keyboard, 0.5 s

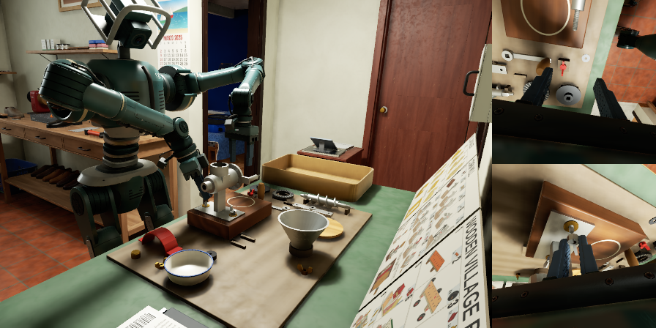R -109 349 917, 42 91 3, -6 0 100, 15. L -9 286 1076, 0 100 0, -77 0 64, 62. Base. Camera 450, 1 27 96, 100 -3 0

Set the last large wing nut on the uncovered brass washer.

R> a1 f13 x6
